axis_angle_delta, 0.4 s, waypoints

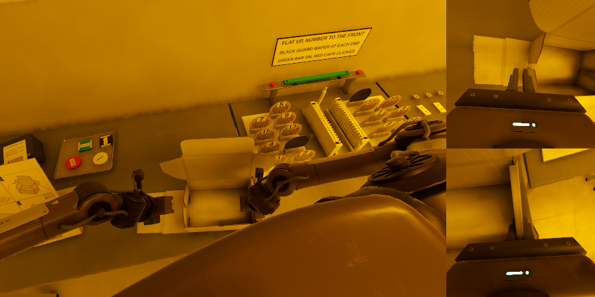R 292 -249 32, 22 -10 -97, -42 -91 0, 9. L 405 14 107, 22 -32 -92, -41 -89 21, 9. Base. Camera 117 -36 787, 49 -26 -83, -47 -88 0

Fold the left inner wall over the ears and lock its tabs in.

right position: 0.0 0.1 0.0; rotation: -0.55 -0.84 -0.01 0.4; gripper: 0.0
left position: 5.0 8.5 -3.9; rotation: -0.74 0.66 -0.14 21.4; gripper: 0.0
base: 0.0 0.0 0.0
